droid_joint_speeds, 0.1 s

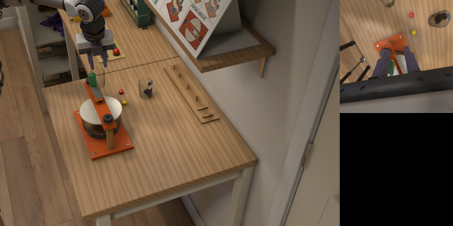R joints -80 104 75 128 77 97 48, 600 109 199, 5 14 -99, 99 -15 3, 32. Torso joints 664. Base. Camera 344 -1037 1028, 30 68 -67, 92 -40 2

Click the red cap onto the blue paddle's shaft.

[0.16, -0.19, 0.59, -0.45, 0.23, -0.24, -0.88, 0.71, 0.000, 0.000, 0.000, 0.00]
